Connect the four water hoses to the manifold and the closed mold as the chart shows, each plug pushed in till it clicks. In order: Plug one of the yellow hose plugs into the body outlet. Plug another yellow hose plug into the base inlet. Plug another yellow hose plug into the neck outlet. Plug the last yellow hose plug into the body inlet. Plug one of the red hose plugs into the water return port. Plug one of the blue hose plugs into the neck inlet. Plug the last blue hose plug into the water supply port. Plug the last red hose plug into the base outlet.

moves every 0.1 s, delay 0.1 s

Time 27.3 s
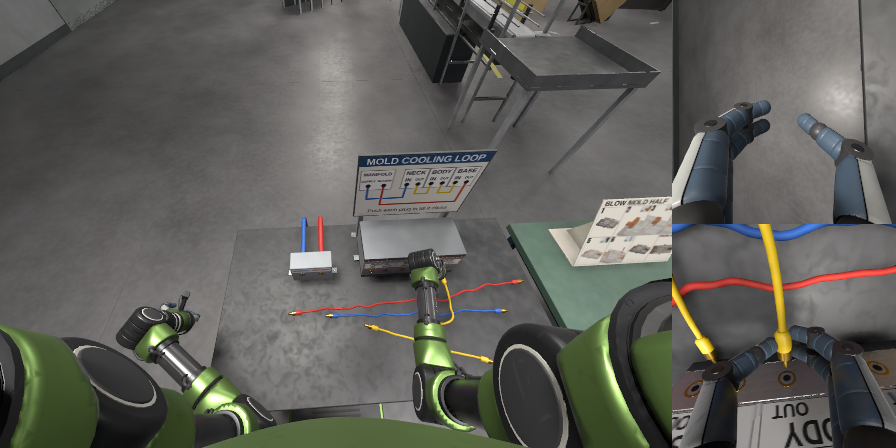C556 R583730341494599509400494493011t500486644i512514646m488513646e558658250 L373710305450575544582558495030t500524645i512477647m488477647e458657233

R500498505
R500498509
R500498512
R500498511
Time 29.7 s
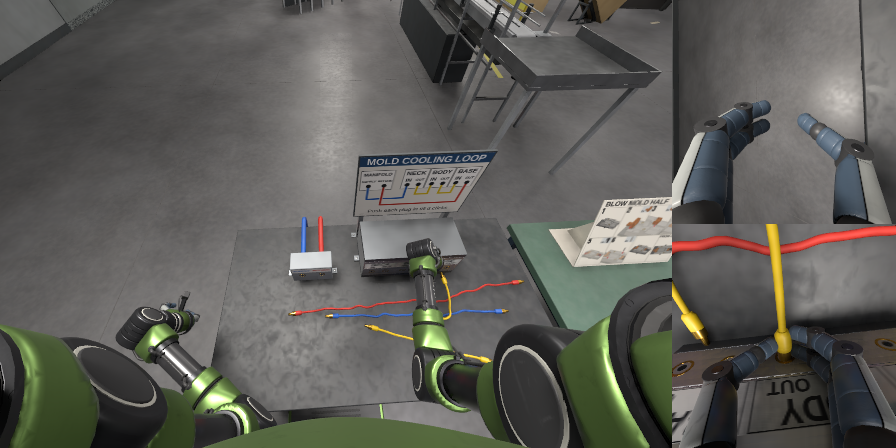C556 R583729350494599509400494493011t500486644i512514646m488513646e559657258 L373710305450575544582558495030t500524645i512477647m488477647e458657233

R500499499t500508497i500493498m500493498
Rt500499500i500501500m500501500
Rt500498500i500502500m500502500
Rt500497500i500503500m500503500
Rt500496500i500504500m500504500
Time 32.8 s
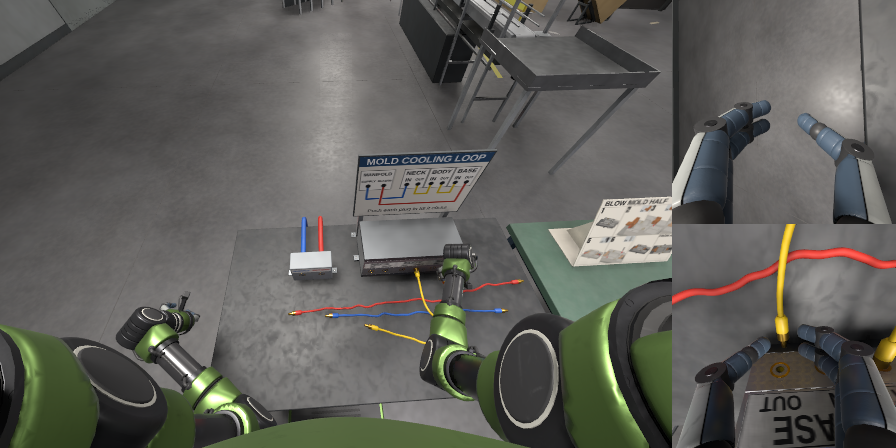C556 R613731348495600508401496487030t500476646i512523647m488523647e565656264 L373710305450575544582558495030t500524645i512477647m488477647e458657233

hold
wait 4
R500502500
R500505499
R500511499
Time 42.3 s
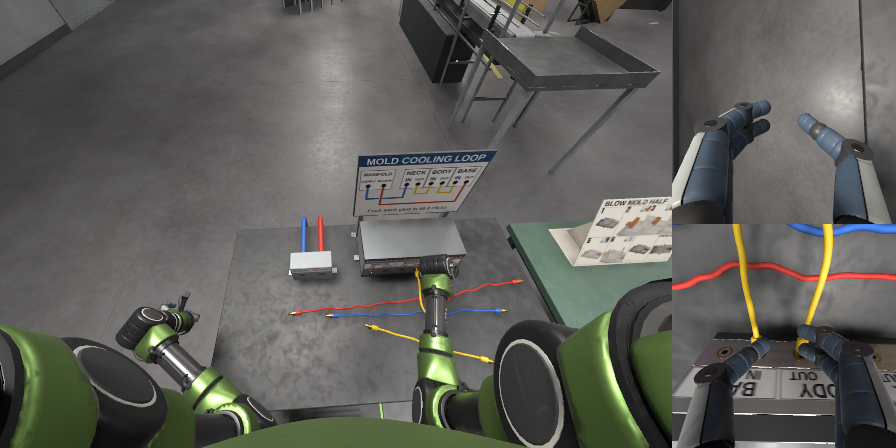C556 R589720340498598520403503476030t500476645i512523647m488523647e556658241 L373710305450575544582558495030t500524645i512477647m488477647e458657234

R462503471505475496500
R461503470504475496500
R461503470503475497500
R461503470501475497500
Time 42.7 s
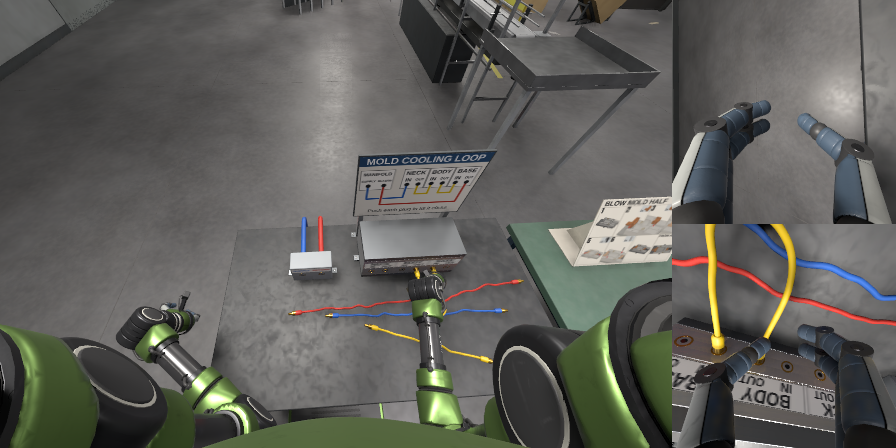C556 R577721331497597525413510451030t500476645i512523647m488523647e555655223 L373710305450575544582558495030t500524645i512477647m488477647e458657233

R461503470500475498500
R461503470499474498500
R461503471497474498500
R462502472496474499500
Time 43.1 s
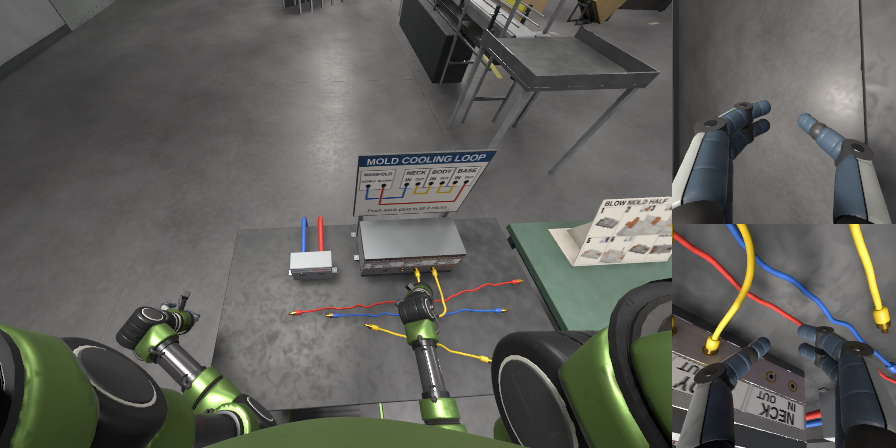C556 R564722321493597525431513429030t500476645i512523647m488523647e560650212 L373710305450575544582558495030t500524645i512477647m488477647e458657234

R462502472494475499500
R462503472493476499500
R462504472491477499500
R461509472489480499500
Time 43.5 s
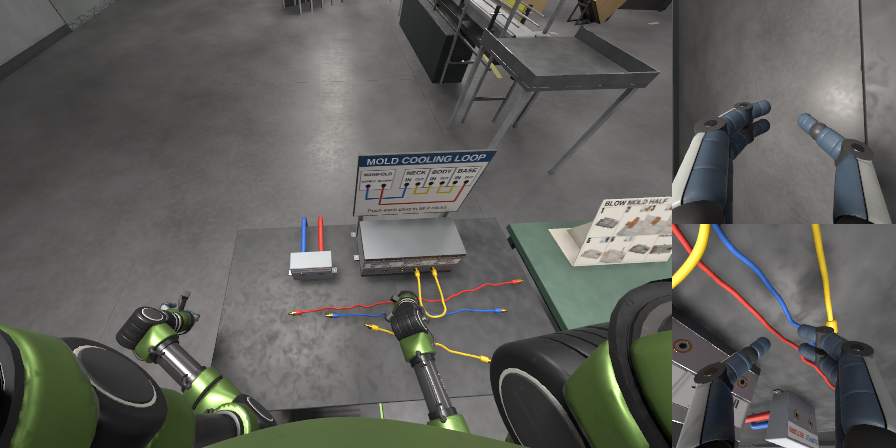C556 R552723312490598517454510412030t500476645i512523647m488523647e567647206 L373710305450575544582558495030t500524645i512477647m488477647e458657234

R461514473488483498500
R470518479490489498500
R482519488492494499500
R493514495
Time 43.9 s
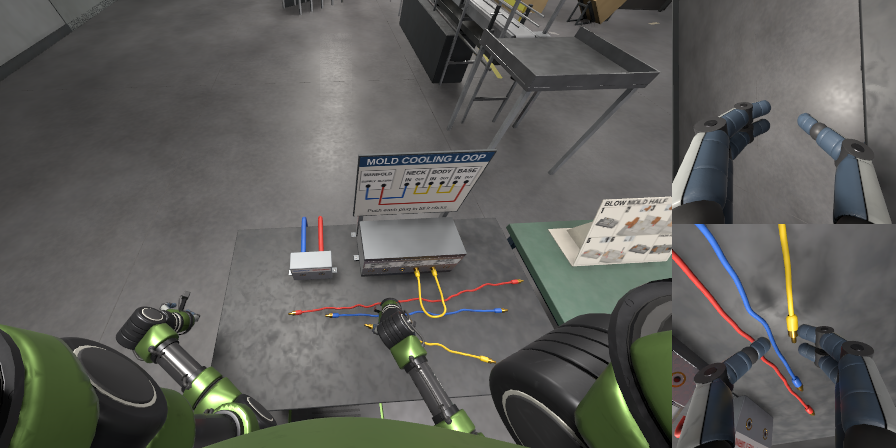C556 R539727303491600502473499404030t500476645i512523647m488523647e577648211 L373710305450575544582558495030t500524645i512477647m488477647e458657234

hold
hold
hold
hold
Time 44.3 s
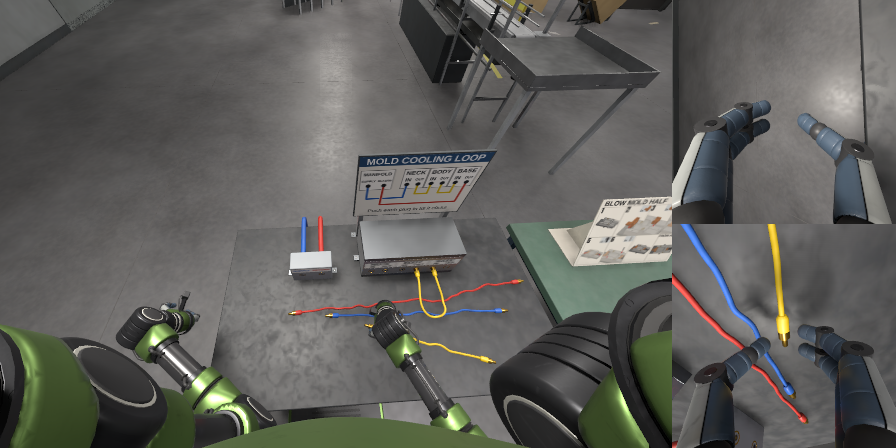C556 R538730302491600499474496403030t500476645i512523647m488523647e577649212 L373710305450575544582558495030t500524645i512477647m488477647e458657234

hold
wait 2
R500502499
R500506499
R500512499
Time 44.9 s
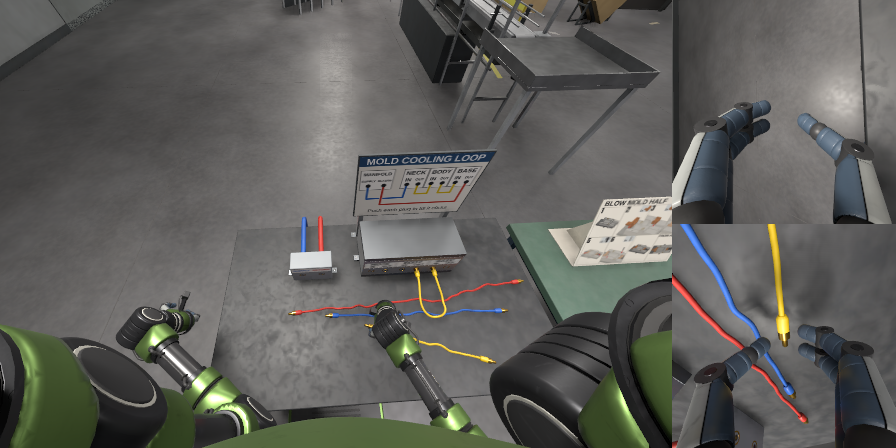C556 R538731302490600499474496403030t500476645i512523647m488523647e576649212 L373710305450575544582558495030t500524645i512477647m488477647e458657234

R500517499500499500500
R500521499
R500522499
R501519499
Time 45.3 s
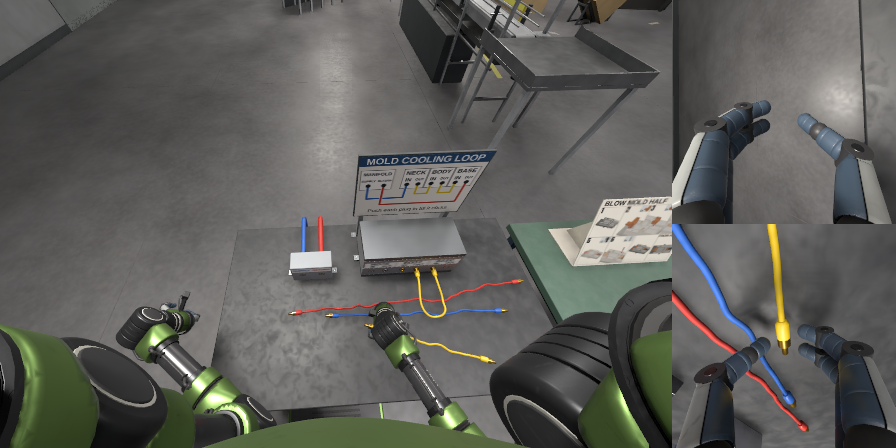C556 R538736302491600498475496403030t500476645i512523647m488523647e576649214 L373710305450575544582558495030t500524645i512477647m488477647e458657234

R501513500
R501507500
R500503500
hold
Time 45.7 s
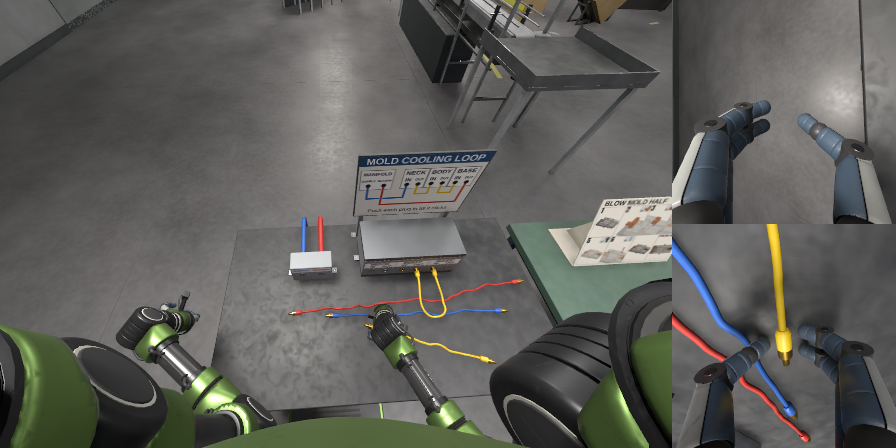C556 R538740302491600499475496403030t500476645i512523647m488523647e575650215 L373710305450575544582558495030t500524645i512477647m488477647e458657234

hold
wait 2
Rt500504501i500494500m500495500
Rt500504500
Rt500505500i500494500m500495500
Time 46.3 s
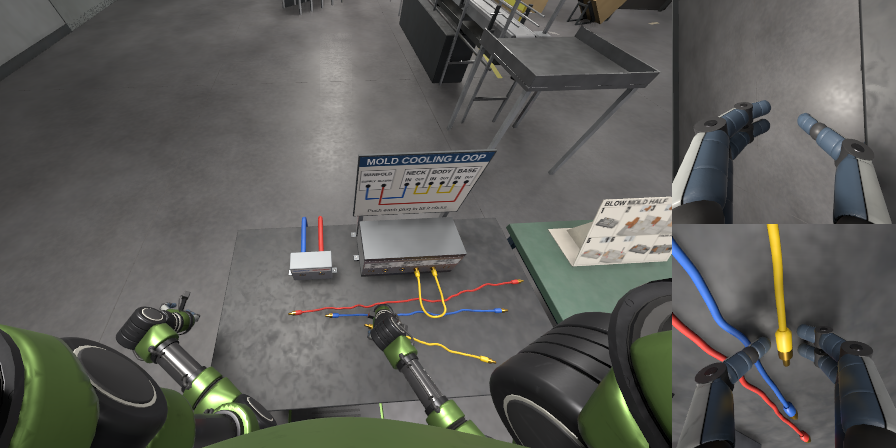C556 R538740302491600499475496403027t500478646i512521647m488521647e575650215 L373710305450575544582558495030t500524645i512477647m488477647e458657234

Rt500506500i500494500m500494500
Rt500505500i500494500m500495500
Rt500505500i500494500m500494500
Rt500501500i500498499m500494500
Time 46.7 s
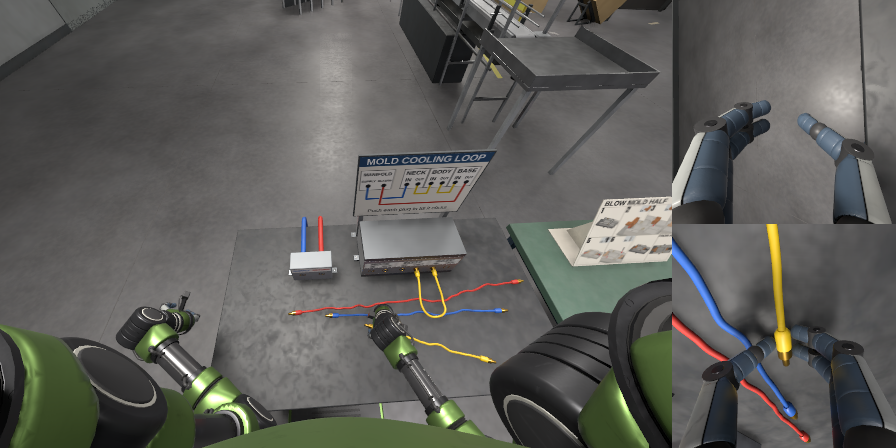C556 R538740302491600499475496403015t500483646i512515648m488515647e575650215 L373710305450575544582558495030t500524645i512477647m488477647e458657234

Rt500507497i500493497m500495498
Rt500519491i500484493m500486494
Rt500530483i500476488m500478488
Rt500532481i500474487m500475487
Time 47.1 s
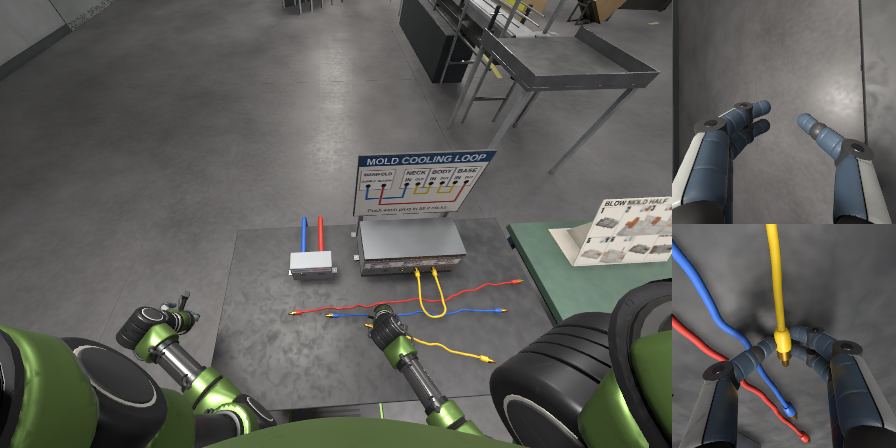C556 R538741302491600499475496403012t500485645i512514647m488514647e575650215 L373710305450575544582558495030t500524645i512477647m488477647e458657234

Rt500530482
Rt500529483i500473487
hold
Rt500529484
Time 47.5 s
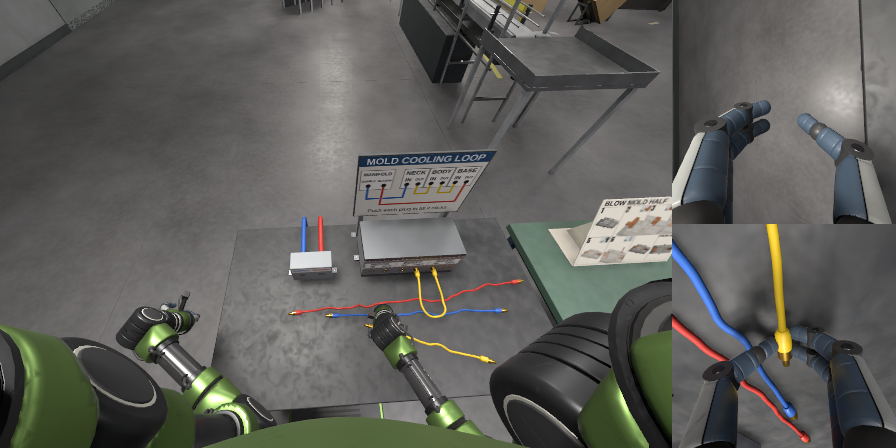C556 R538741302491600499475496403011t500486644i512514647m488514647e575650215 L373710305450575544582558495030t500524645i512477647m488477647e458657234

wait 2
R500494499
R501487500501500500500
R503477504505503501500
R505471509510507503500
R508473513511513504500
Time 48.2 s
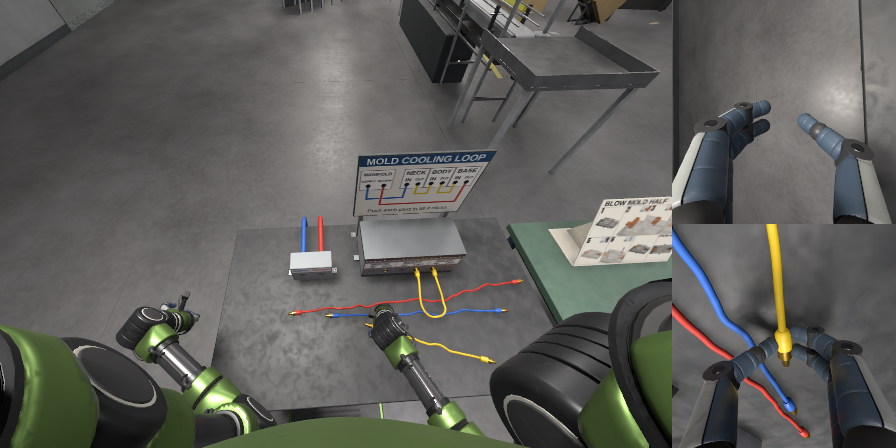C556 R538737302490600500474497403011t500486644i512514647m488514647e576649214 L373710305450575544582558495030t500524645i512477647m488477647e458657234

R509479515510518505500
R510486518508522505500
R510490518507524504500
R510492520506525504500
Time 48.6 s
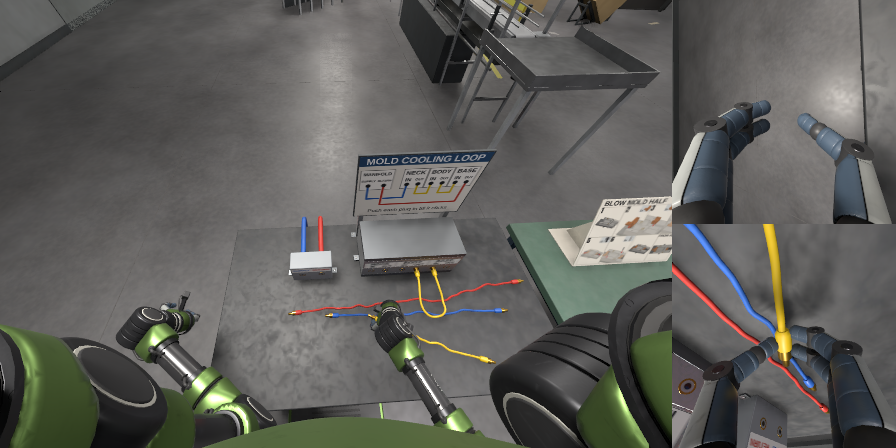C556 R540730307486598513458506409011t500486644i512514647m488514647e576648211 L373710306450575544582558495030t500524645i512477647m488477647e458657234

R510493520505525504500
R511494521504525505500
R511495520502525504500
R511495520500526504500
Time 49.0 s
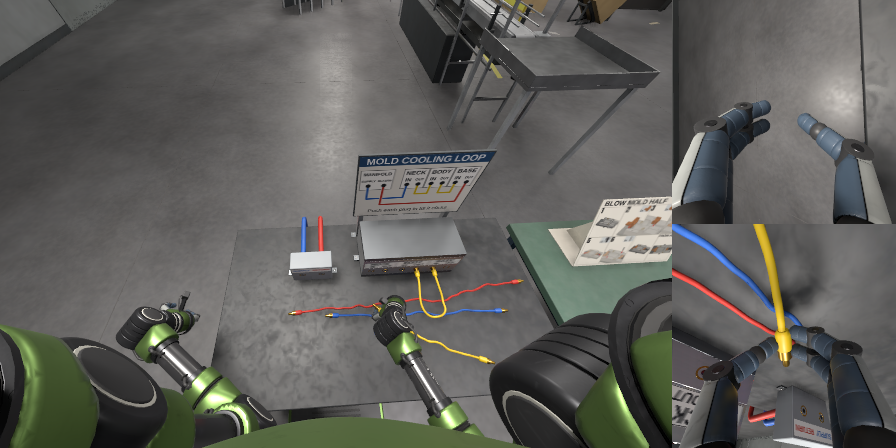C556 R544727314486596523434508425011t500486644i512514647m488514647e574650213 L373710305450575544582558495030t500524645i512477647m488477647e458657234

R510495521499526504500t500528484i500473486m500474486
R510496521497526504500
R510496522496525504500
R510497522494525503500
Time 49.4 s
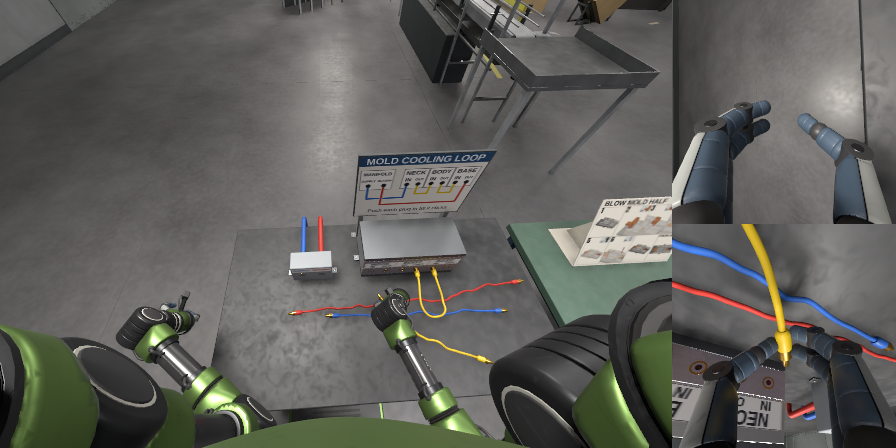C556 R547726322489596526413503450011t500486644i512514647m488514646e568653221 L373710305450575544582558495030t500524645i512477647m488477647e458657234

R510498522493524503500
R509498522492524502500
R509500523491523502500
R507504527489520501500
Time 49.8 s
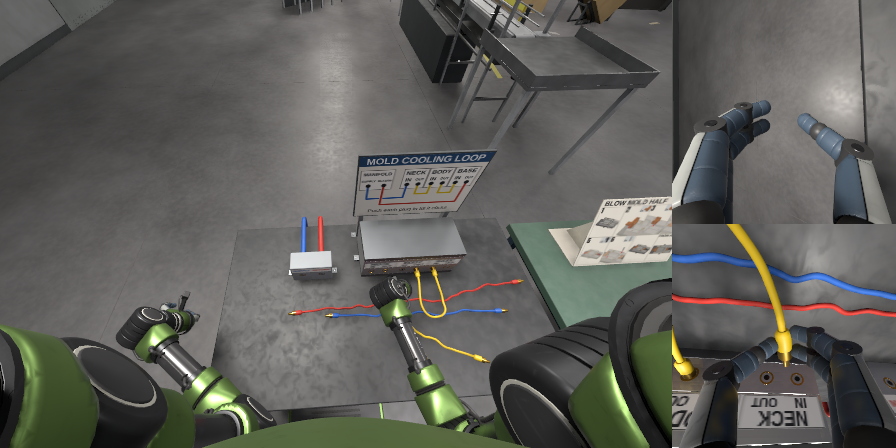C556 R550726328491597522404498472011t500486644i512514647m488514646e564656230 L373710305450575544582558495030t500524645i512477647m488477647e458657234

R506508529488515500500
R504509526490509500500
R502508518493504500500
R501505509
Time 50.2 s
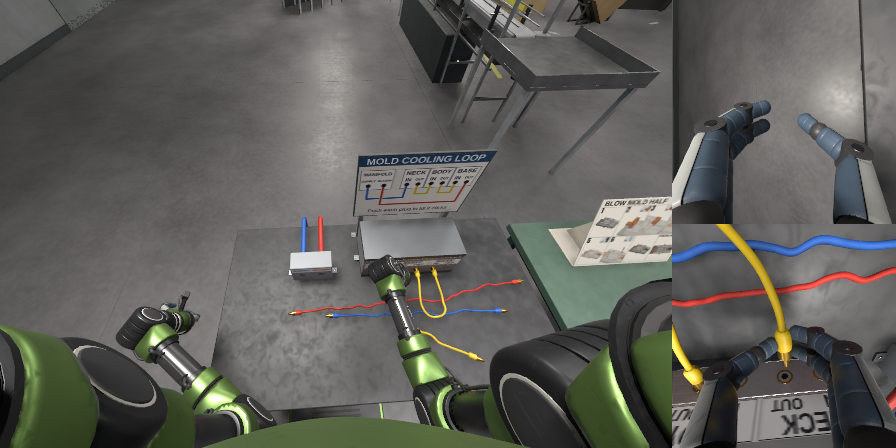C556 R552728336494599511401495491011t500486644i512514647m488514646e558658246 L373710305450575544582558495030t500524645i512477647m488477647e458657233

hold
hold
Rt500528485
hold
